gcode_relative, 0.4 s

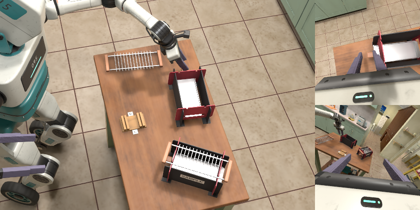R 337 -391 1266, 81 47 -35, 58 -75 32, 128. L 672 295 950, 42 18 -89, 40 -92 1, 41. Camera 757 -873 2529, -8 51 -86, 97 25 6

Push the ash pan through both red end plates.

T2 G91 G1 X-14.3 Y33.5 Z-20.5
